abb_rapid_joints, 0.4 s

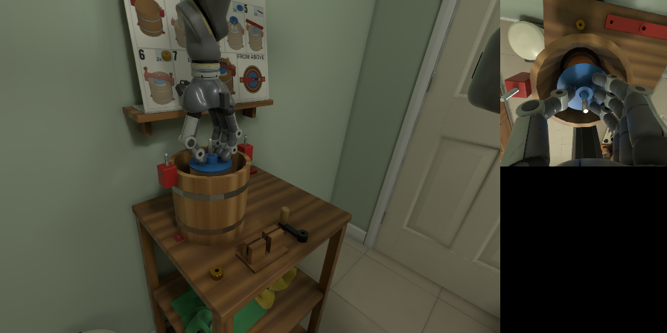R joints -52 57 -31 95 26 45 65, 571 264 208, 2 -5 -100, 27 -96 5, 33, tips 0 -27 175, 30 23 177, 0 29 178, -30 23 176. Torso joints 896. Base. Camera 56 491 438, 75 -51 -42, -54 -84 5
MoveAbsJ [-51.6,56.7,-31.0,95.2,25.7,45.4,65.1], vmax, fine, tool0;
g_MoveTo 32.6;
Set_thumb [0.0,-27.1,174.9];
Set_index [30.3,23.1,176.5];
Set_middle [0.0,28.8,178.0];
Set_ring [-30.3,23.0,176.5];
Set_torso [896.1];
Set_base [0.0,0.0,0.0];

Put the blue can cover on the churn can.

MoveAbsJ [-51.8,56.2,-31.3,95.5,25.4,45.7,65.1], vmax, fine, tool0;
g_MoveTo 44.1;
Set_thumb [0.0,-35.7,175.1];
Set_index [30.3,30.6,177.0];
Set_middle [0.0,32.8,177.9];
Set_ring [-30.3,31.0,177.0];
Set_base [0.2,0.0,0.0];
